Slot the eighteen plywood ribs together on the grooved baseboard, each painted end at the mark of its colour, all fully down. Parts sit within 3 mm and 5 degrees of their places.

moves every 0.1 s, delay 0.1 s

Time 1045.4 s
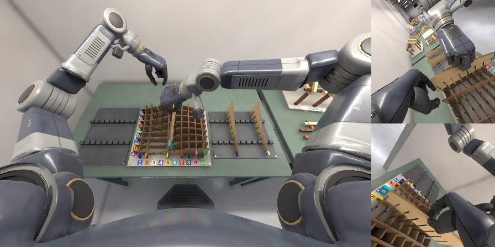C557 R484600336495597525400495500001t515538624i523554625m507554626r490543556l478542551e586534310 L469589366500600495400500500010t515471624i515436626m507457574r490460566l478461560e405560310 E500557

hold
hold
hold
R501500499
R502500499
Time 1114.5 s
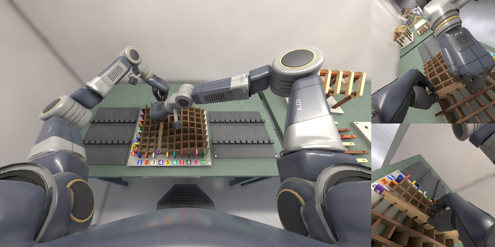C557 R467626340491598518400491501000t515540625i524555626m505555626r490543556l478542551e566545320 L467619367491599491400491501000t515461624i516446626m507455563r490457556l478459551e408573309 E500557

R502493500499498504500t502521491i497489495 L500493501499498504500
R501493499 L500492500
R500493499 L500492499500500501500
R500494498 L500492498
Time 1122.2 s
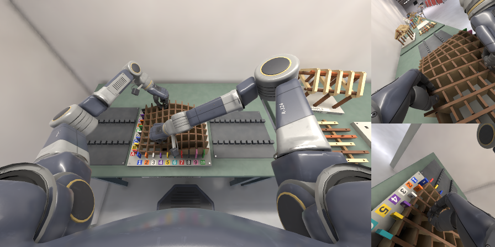C557 R467641321500598522400501500000t515544623i524552625m506551624r490541561l478540555e559549321 L466633368499599489400498499000t516463624i516442626m507455563r490457556l478459551e410581307 E500557

R500495498r500500502l500500502 Lt499505501i499497500m500501504r500501503l500501503
Rr500500502 Lt499503500m499501507r500502507l501502506
Lt500501500r500500504l501500503
Rr500499501l501500501 Lr500500504l500500503
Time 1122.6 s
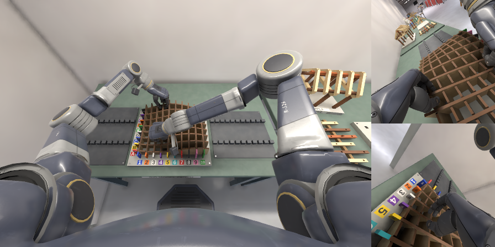C557 R467639321500598522400500500015t515532624i524562626m506562625r490541565l478540558e559548321 L466632368499599489400498499005t515468624i515438626m507457567r490459560l478460554e410581307 E500557

Lm500500502r500500502l500500502
Lm500500502r500500502
R501497498l500499501 L500497499m500500502
R501486498 L500484499m500500502r500500501l501500501
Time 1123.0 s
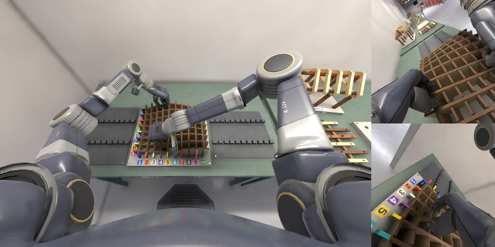C557 R467639321500598522400500500016t516532624i524562626m506562625r490540566l479540559e559548321 L466632368499599489400499499005t515468624i515439626m506457571r490459564l478461558e410580307 E500557

R501473499e499470496 L499468498t500501500i500499500m500500502r500501501l501500501
R502461499e501459493 L493457492501500500500
R504454499t499499500i500501499m500501500 L484454486502500499500t500503500i500497500m500499502r500501501l500500501
R515456505498500500500e525473489 L473459479503500499500m500499501
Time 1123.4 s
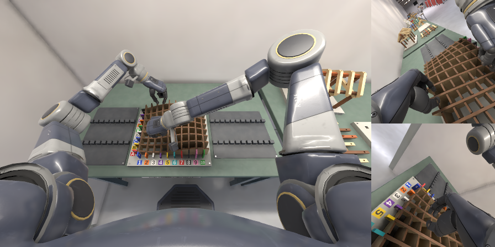C558 R467626321500598522400500500016t516532624i524562626m506562625r490540566l479539560e559537319 L464618366499600490400499499006t515469624i515438626m506457573r490460566l479461559e406576306 E500557

R527464511496500500500t500497500i500503500m500502500e542491489 L466467472504501499500t500504500i500496500
R538474516495500500500t500498500m500502500e551505488 L463471470505501500500t500504500i500496500e467494471
R544481519495500500500t500497500i500503500m500503500e553516486 L464473472504501500500e471494470
R546484519494500500500e550521484 L469477476503500500500t500503500i499497500e478495475
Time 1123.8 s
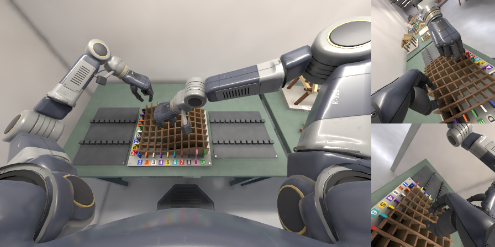C557 R483611328500599516400500500021t515529624i524565625m507565625r490540566l479539560e581532313 L447603354500600498400500500014t515473624i516433626m506456574r490460566l478461560e389573292 E500557

R545484519494500500500t500497500i500502500m500503500e545521482 L477482481502500500500
R544484519494500500500e537519482 L488490489
R544484520494500500500t500498500i500502500m500502500e531516482 L497497496
R545485520495500500500i500502500e523512484
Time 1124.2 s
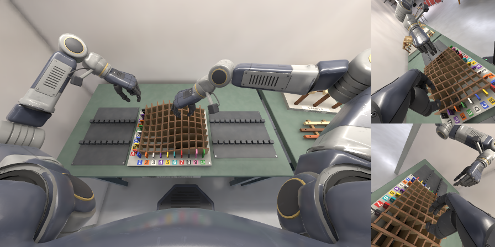C557 R499605336500600508400500500026t515526624i524567625m507568625r490540566l479539560e594538307 L440598349500600500400500500016t515475624i515432626m506456574r490460566l478461560e385572287 E500557

R543485519495499500500t500498500i500502500m500502500e518508486 L501500500
R535487515496499500500m500501500e512505490
R526490511497500500500
R514495505
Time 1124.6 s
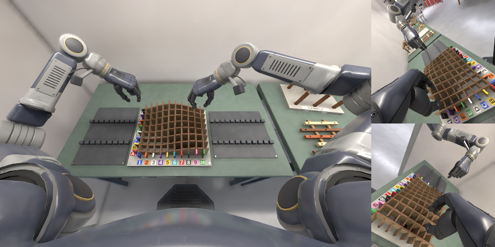C557 R516599343499600501400499500029t515525624i524569625m507569625r490540566l479539560e603542299 L440598349500600500400500500016t515475624i515431626m506456574r490460566l478461560e385572287 E500557

hold
R500500499500500499500
hold
hold
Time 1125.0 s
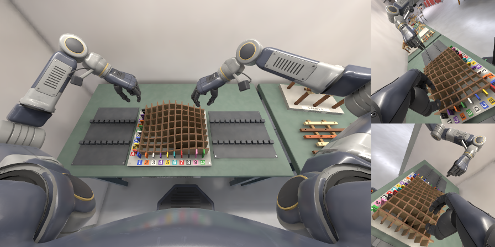C557 R518598344499600500400499500030t515524624i524569625m507569625r490540566l479539560e605542299 L440598349500600500400500500016t515475624i515431626m506456574r490460566l478461560e385572287 E500557

hold
hold
hold
hold
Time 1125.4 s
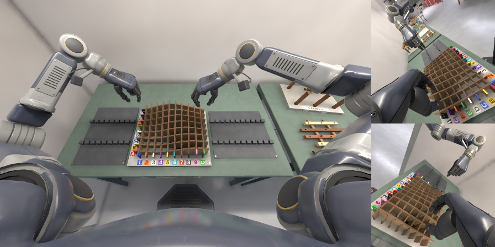C557 R518598344500600500400500500030t515524624i524569625m507569625r490540566l479539560e604542299 L440598349500600500400500500016t515475624i515431626m506456574r490460566l478461560e385572287 E500557

hold
hold
hold
hold
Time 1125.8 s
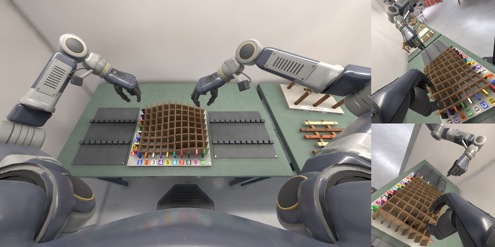C557 R518598344500600500400500500030t515524624i524569625m507569625r490540566l479539560e604542299 L440598349500600500400500500016t515475624i515431626m506456574r490460566l478461560e385572287 E500557

done
